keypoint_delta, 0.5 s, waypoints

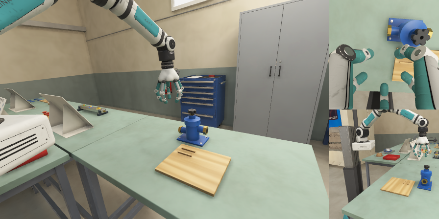R 13 180 750, 1 100 0, 7 0 -100, 71, tips 0 -44 146, 42 -14 146, 26 35 147, -25 35 146, -42 -14 146. Base. Camera 418, -2 30 95, 100 8 0

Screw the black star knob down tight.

R478498501496501503502499495t500500501i500500500m500501500r500500500l500500500 B500500500
